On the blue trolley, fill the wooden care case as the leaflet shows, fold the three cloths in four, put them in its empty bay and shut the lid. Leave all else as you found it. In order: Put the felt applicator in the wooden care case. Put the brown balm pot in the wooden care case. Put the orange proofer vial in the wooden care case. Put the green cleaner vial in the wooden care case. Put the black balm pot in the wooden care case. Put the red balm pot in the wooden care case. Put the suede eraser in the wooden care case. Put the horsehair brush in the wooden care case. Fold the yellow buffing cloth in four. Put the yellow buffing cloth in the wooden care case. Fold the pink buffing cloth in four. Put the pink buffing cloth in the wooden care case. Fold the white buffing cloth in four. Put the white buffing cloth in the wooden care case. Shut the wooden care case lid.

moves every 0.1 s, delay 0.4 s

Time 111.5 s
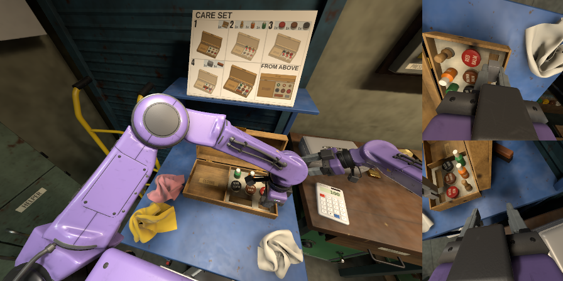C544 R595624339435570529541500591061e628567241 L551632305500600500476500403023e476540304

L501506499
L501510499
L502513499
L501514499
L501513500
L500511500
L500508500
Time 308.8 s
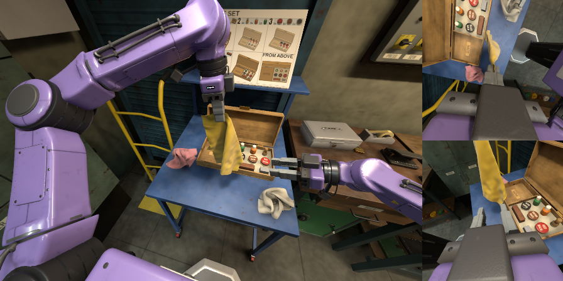C544 R549596319416538539542500591036e632568222 L507561336517599497482500402002e424536309

hold
hold
hold
hold
hold
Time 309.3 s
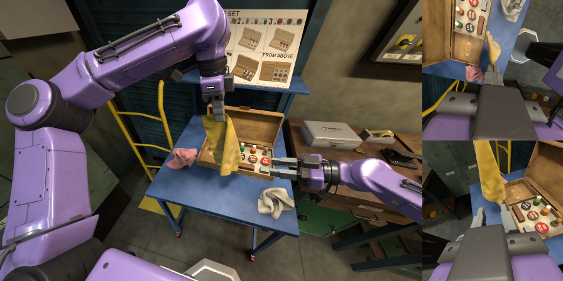C544 R549596319416538539542500591036e632568222 L507561336517599497482500402002e424536309

hold
hold
hold
hold
hold
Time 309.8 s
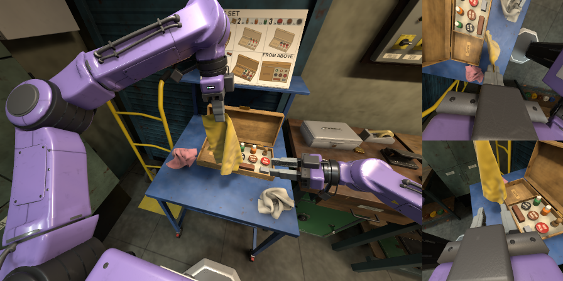C544 R549596319416538539542500591036e632568222 L507561336517599497482500402002e424536309

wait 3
R499500500 L500499500500501500500
R497500500501500501500 L499498500500502500500
R494502501501500502500 L499496501500505500500
R492503502501500503500 L499494502500508500500e504502503
R490504502501500503500 L498492504500510500500e506502504
R489504502502499504500 L498491505500512500500
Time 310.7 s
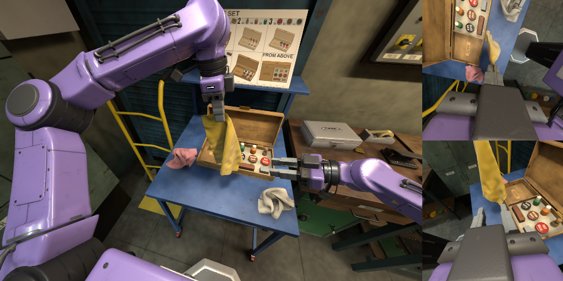C544 R549596319416537539542500591036e632568222 L507560336517599497481500402002e424536309

R488505503502499504500 L498490505501513500500
R487505503502499504500 L498490504501514501500
R487504503502500504500 L498490504501514501500
R487504502502500504500 L498490504501513501500
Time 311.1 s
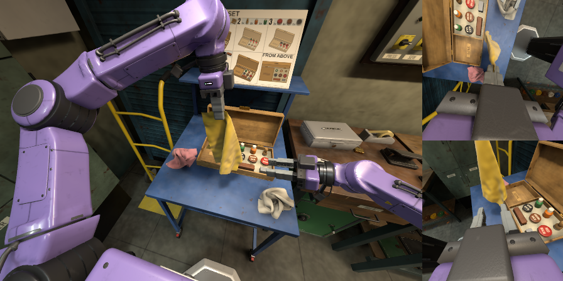C544 R546597320415534540542500591036e632568224 L506558337516599495471500404002e425536310

R488505502502500505500 L498490505500513500500
R488505502502499505500 L497490505500513500500
R487505502502499504500 L498490505500514500500
R487505503502500504500 L498490505501514501500
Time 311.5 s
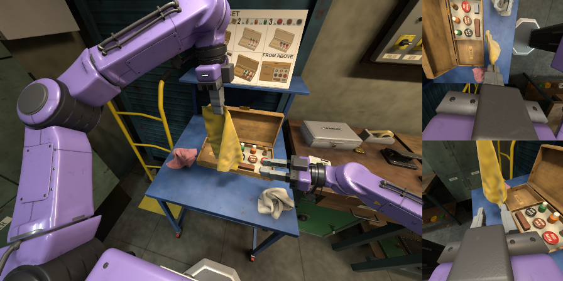C544 R542599321413529540541500591036e632570228 L505555338515599493456500410002e428536310

R487504503502500504500 L498490504501514501500
R487505502502500504500 L498490504501514501500
R487504502502499504500 L497490504500513500500
R488505502502499504500 L497491505500513500500e508490494
